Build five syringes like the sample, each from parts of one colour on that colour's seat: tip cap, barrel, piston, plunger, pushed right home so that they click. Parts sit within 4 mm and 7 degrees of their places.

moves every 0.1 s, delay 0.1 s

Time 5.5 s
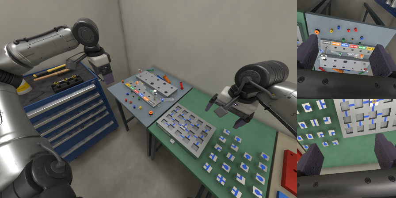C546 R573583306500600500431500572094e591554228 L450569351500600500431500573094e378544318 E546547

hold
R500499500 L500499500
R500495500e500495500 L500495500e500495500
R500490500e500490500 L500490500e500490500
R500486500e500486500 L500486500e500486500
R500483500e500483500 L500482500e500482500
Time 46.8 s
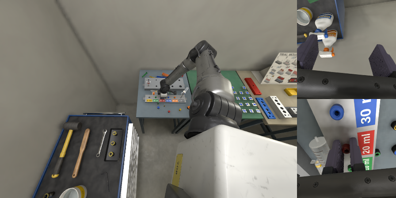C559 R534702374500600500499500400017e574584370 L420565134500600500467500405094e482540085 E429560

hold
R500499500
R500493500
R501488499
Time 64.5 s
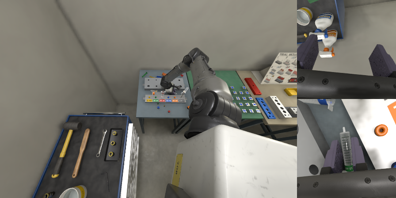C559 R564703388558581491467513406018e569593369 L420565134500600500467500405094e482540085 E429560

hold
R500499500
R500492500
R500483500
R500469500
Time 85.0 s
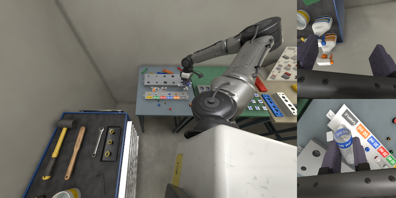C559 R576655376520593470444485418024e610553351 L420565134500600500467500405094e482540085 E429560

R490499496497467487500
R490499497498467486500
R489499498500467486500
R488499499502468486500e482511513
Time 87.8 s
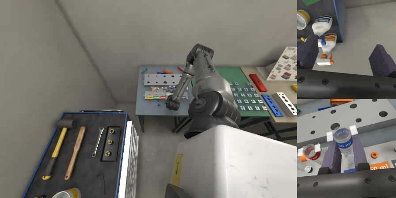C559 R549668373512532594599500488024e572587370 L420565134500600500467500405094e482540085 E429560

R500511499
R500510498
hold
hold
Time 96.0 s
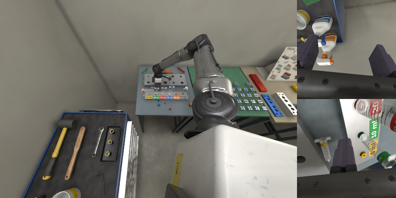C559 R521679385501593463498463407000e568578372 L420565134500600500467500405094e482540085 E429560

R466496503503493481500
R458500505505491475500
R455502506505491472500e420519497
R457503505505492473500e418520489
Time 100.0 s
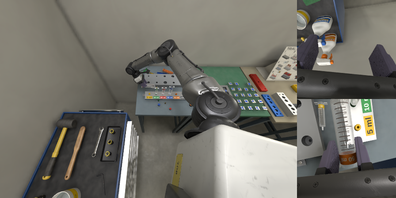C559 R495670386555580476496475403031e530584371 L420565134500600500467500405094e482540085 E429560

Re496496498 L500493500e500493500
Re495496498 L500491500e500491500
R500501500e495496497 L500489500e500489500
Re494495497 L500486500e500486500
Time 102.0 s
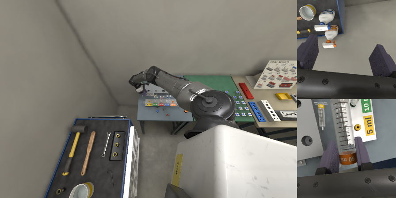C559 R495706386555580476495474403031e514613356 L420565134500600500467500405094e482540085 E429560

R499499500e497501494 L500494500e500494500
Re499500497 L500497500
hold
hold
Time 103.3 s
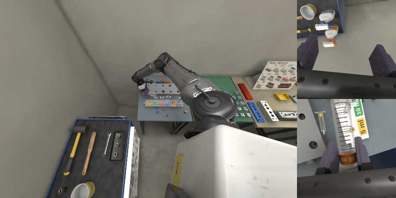C559 R500695384542587473486477404031e530596369 L420565134500600500467500405094e482540085 E429560

R527484492507523517500
R530486492510525518500
R532486492513527518500
R533485493515528518500
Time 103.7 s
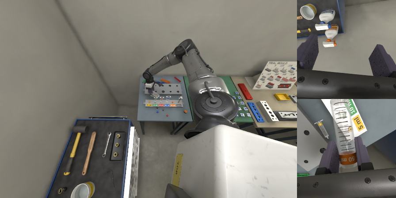C559 R511688381511596475460482410031e558583373 L420565134500600500467500405094e482540085 E429560

R533485494516527517500
R529487494514523514500
R524488495513519511500
R522489497512517509500e533490486 Le500500500
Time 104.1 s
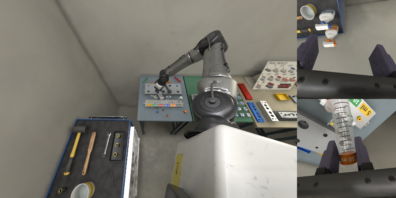C559 R525681378482598499432487428031e582572369 L420565134500600500467500405094e482540085 E429560

R523489497513517507500e536497483 Le500500500
R524489497514517507500
R525489497515517507500
R529487496518520506500e539509472
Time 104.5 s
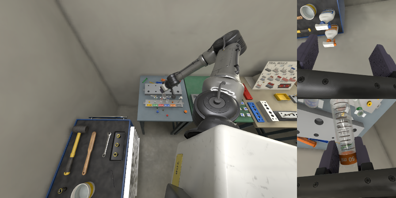C559 R535676377474593524417491445031e598569361 L420565134500600500467500405094e482540085 E429560

R534485496521523506500e533506474
R534485496521522505500e522504481
R531487497519519503500e509500492
R526494498516516501500e481492517
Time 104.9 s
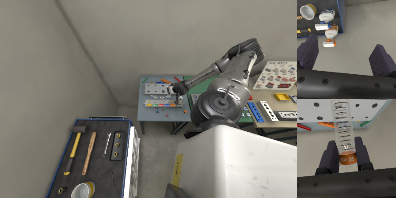C559 R549671375479580557404495471031e612572351 L420565134500600500467500405094e482540085 E429560

R522501498513513500500e455491536
R518512498511511499500
R516522498510510499500
R510523498507507499500
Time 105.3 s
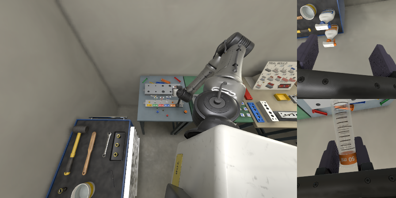C559 R559671373492566575400498491031e597570362 L420565134500600500467500405094e482540085 E429560

R505519498503504499500
R504516499502502499500
R503515500502502499500
R503515500e486515502
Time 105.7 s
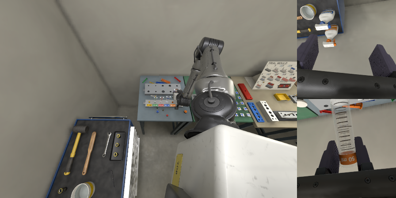C559 R562679373498560580400499498031e577579370 L420565134500600500467500405094e482540085 E429560

R503515500501502500500e495516499
R504517499e499518497
R501520499501501500500e501520496
R501521499e500520496
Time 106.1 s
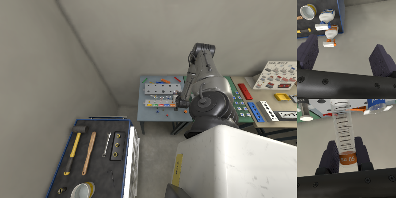C559 R563686373500558581400500500031e573586370 L420565134500600500467500405094e482540085 E429560

R502520499e500518496
R501519500501501500500e500518495
R501519500e501517495
R501517499e500514496
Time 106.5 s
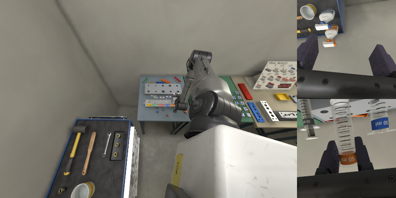C559 R564695373501557582400500501031e573594368 L420565134500600500467500405094e482540085 E429560

R501509499e500507498
R500502500
hold
hold
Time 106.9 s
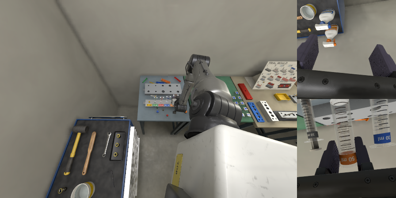C559 R564699372501557582400500502031e573598367 L420565134500600500467500405094e482540085 E429560

R500503500
R499507501
R499510500
R499511499
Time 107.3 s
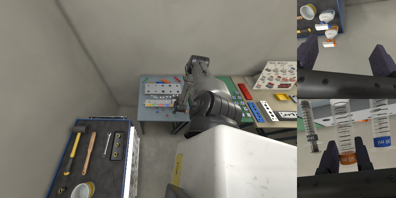C559 R564701373501557582400500502031e572600367 L420565134500600500467500405094e482540085 E429560

R499510498
R499512497e502509496
R499512497
hold
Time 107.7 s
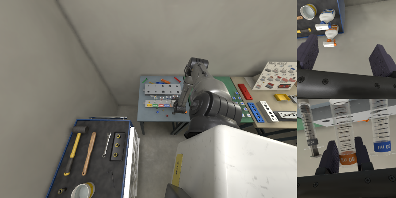C559 R564703373502555584400500502031e572603365 L420566134500600500467500405094e482541085 E429560

hold
hold
R499504498
R500501499496500500510
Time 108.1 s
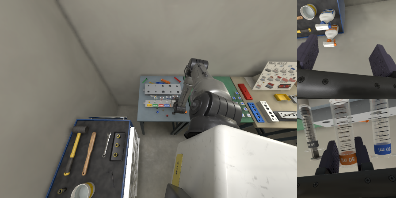C559 R564704373502555584400500502031e572604365 L420565134500600500467500405094e482541085 E429560

R500501499497500500509
hold
hold
hold
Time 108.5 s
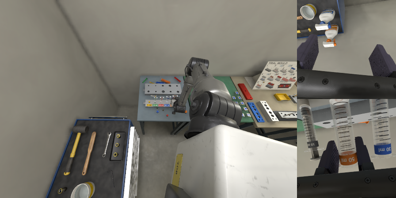C559 R564704373502556583400500502037e573602365 L420565134500600500467500405094e482540085 E429560

hold
R500499499
R500497492
R500494485
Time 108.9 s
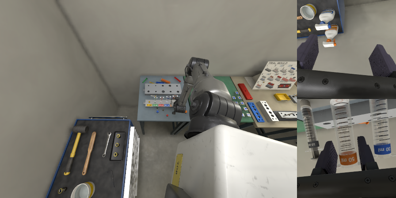C559 R564703372502557582400500502040e573602365 L420565134500600500467500405094e482540085 E429560

R500492480
R499489481500500500461
R499479488499499500500
R498469498498497500500
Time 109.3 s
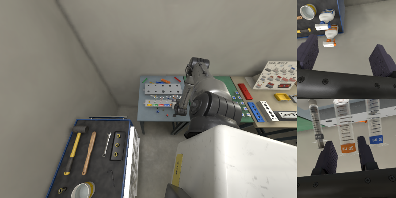C559 R563699364501558582400500502040e574602365 L420565134500600500467500405094e482540085 E429560

R495467506497494500500
R491472507495490500500
R488481508492487499500
R487490510491485498500
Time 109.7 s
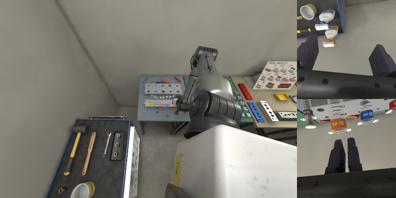C559 R561686366493563578400500490005e577588368 L420565134500600500467500405094e482540085 E429560

R485499512490482498500
R482505513488479497500
R480510516486476495500
R478512517485473493500
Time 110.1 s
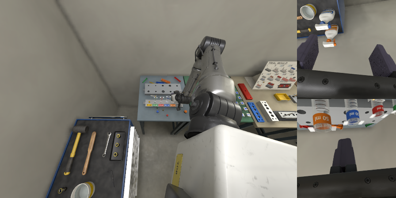C559 R554686371476575561407501463000e579577369 L420565134500600500467500405094e482540085 E429560

R478513517485472490500
R479513516486472489500
R483511514488477490500
R487508510491482492500
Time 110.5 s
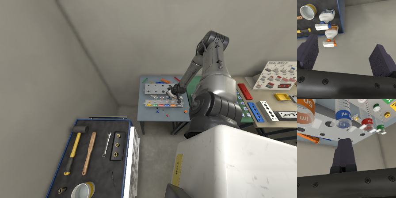C559 R545692379468589532430501429000e580572369 L420565134500600500467500405094e482540085 E429560

R489507508493484492500
R490507508495486493500
R492505507496489495500
R494504506498491495500
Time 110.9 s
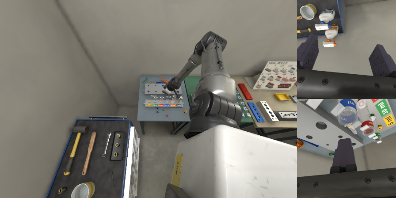C559 R540695383473595517447500415000e578573370 L420565134500600500467500405094e482540085 E429560

R495503505498491495500
R495504505498492495500
R495503505498492496500
R495503505498492496500
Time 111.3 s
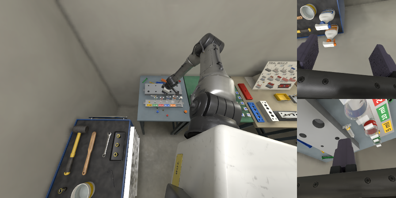C559 R537696385478597511458501409000e577575370 L420565134500600500467500405094e482540085 E429560

R494504506498491495500
R491509509498487492500
R489513511497483490500
R489520511497482490500e493534497
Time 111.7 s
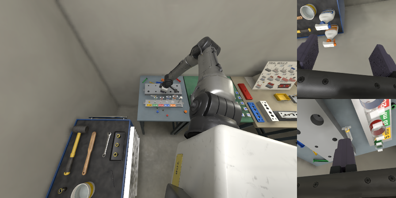C559 R534699389486599505474501403000e576580370 L420565134500600500467500405094e482540085 E429560

R490528511498483490500
R494537508499487492500
R493540506500491495500
R497534503501495497500
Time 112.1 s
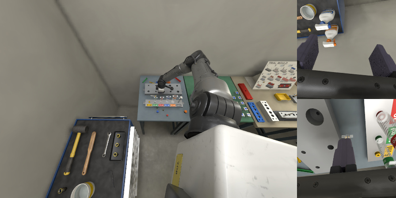C559 R530712393498600499496499400000e571596368 L420565134500600500467500405094e482540085 E429560

R499524501
R500512502
R500504501
hold
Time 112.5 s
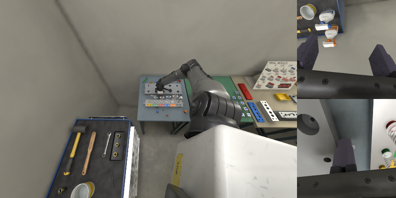C559 R530721393500600500499500400000e567608364 L420565134500600500467500405094e482540085 E429560

hold
hold
R500507500
R500514500
R500518499
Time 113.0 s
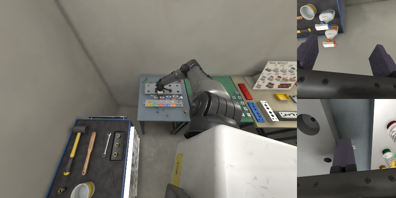C559 R530722394500600500499500400000e567609364 L420565134500600500467500405094e482540085 E429560

R500517500
R500513500
R500508500
R500504501
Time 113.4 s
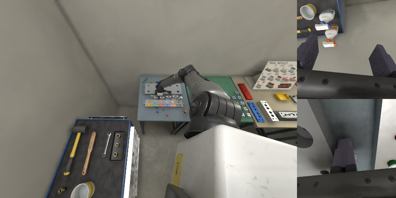C559 R530729393500600500498500400000e564616361 L420565134500600500467500405094e482540085 E429560

R499501501
R495500500
R490500500
R486500500
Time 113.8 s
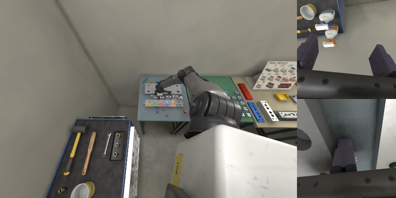C559 R529730394500600500498500400000e564617360 L420565134500600500467500405094e482540085 E429560

R485500500
R484500499
R484500498
R485500497
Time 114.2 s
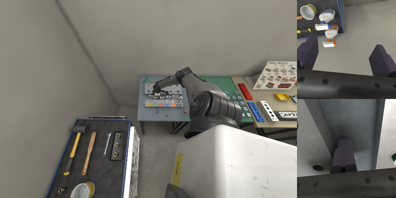C559 R523730393500600500498500400000e560619360 L420565134500600500467500405094e482540085 E429560

R485500497
R485500497
R484500496
R484500496
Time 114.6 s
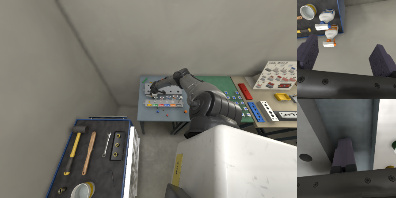C559 R516730392500600500499500400000e557620359 L420565134500600500467500405094e482540085 E429560

R485500496
R486500496
R488500497
R493500498
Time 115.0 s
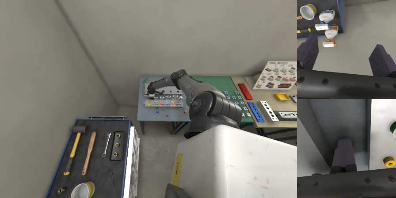C559 R510730390500600500498500400000e553622359 L420565134500600500467500405094e482540085 E429560

hold
hold
hold
hold
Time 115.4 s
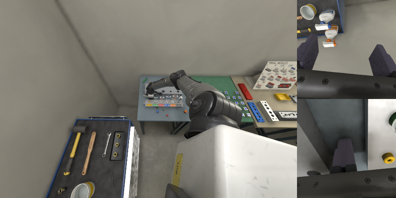C559 R508730390500600500498500400000e552622358 L420565134500600500467500405094e482540085 E429560

R504500502
R507500503
R506500505
R503500507
R501500507
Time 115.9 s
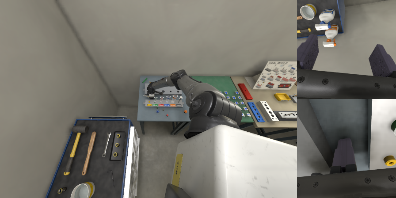C559 R510730391500600500498500400000e553622358 L420565134500600500467500405094e482540085 E429560

R501500506
R500500504
hold
R495500500
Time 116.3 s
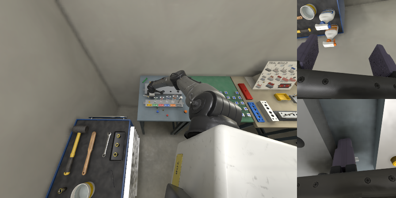C559 R510730394500600500498500400000e552623358 L420565134500600500467500405094e482540085 E429560

R491500500
R488500500
R488500500
R487500500
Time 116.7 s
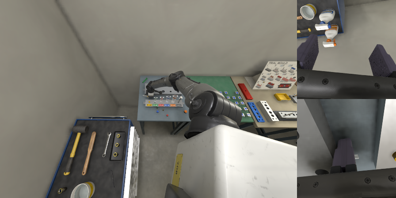C559 R507730394500600500498500400000e550624357 L420565134500600500467500405094e482540085 E429560

R486500500
R486500500
R487500500
R488500500
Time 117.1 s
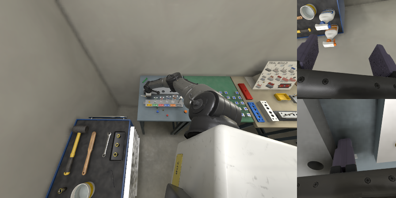C559 R501730394500600500498500400000e545625356 L420565134500600500467500405094e482540085 E429560

R490500500
R494500501
hold
hold
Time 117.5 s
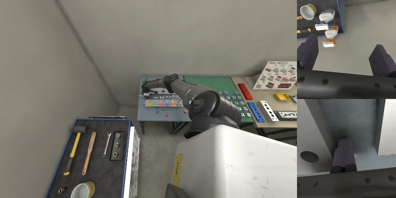C559 R497729394500600500499500400000e541626355 L420565134500600500467500405094e482540085 E429560

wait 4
R501500500
hold
hold
hold
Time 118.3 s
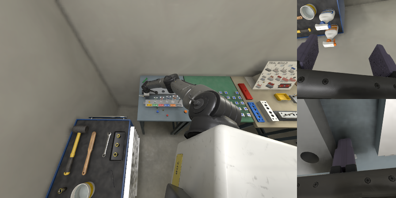C559 R497730394500600500498500400000e541627355 L420565134500600500467500405094e482540085 E429560

R501500500
R503499500
R502494500e504492506
R501487500
R500480501
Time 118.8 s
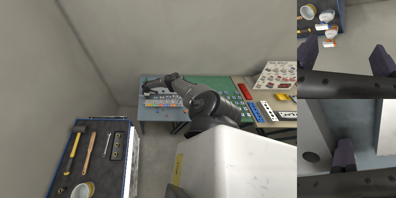C559 R498728394500600500499500400000e542625356 L420565134500600500467500405094e482540085 E429560

R499478500500500500521
R492483500502502504500
R483491501504504509500
R474499501508507514500
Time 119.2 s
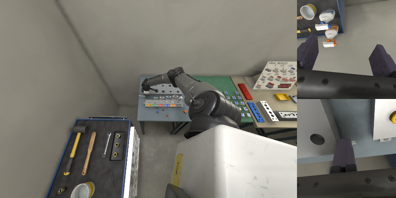C559 R496720394496600503496503400000e548618361 L420565134500600500467500405094e482540085 E429560

R468503501510508517500
R474506500508506514500
R484507501505504508500
R493505501503502504500
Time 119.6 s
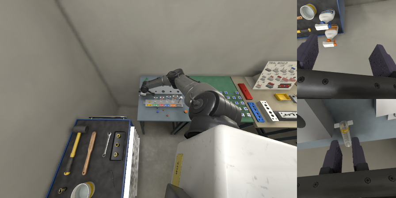C559 R485722395477596516485513402021e548621359 L420565134500600500467500405094e482540085 E429560

R498502500
hold
hold
R500503502495500500503
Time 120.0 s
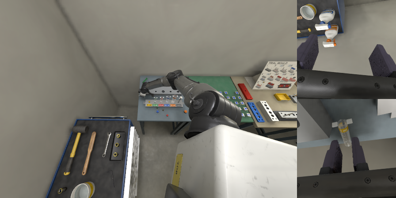C559 R483723395474595518484514402021e547622358 L420565134500600500467500405094e482540085 E429560

R499506503490500501500
R498509502490500502500
R499512501493500501500
R500512500
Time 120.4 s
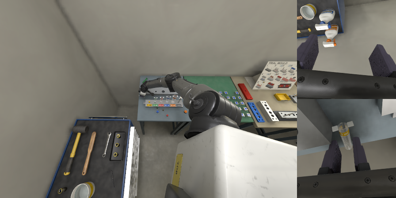C559 R483726396473596506484502401024e544625356 L420565134500600500467500405094e482540085 E429560

R500509500499500500484
hold
hold
R500500500
